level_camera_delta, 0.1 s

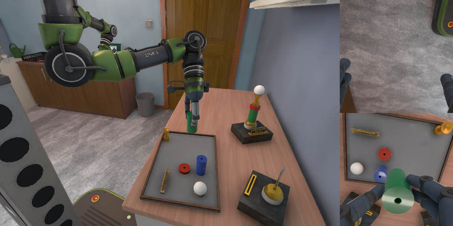R 71 318 503, 0 100 2, -6 -2 100, 29, tips 0 -24 145, 12 22 147, -12 23 147. L -428 313 1175, 0 100 0, -44 0 -90, 126, tips 0 75 145, 12 -74 147, -12 -74 147. Base. Camera 535, -1 50 86, 100 2 0

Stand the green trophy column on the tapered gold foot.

R557495475500496499485t500510497i500492498m500492498 L500500500500500500500 B500500500
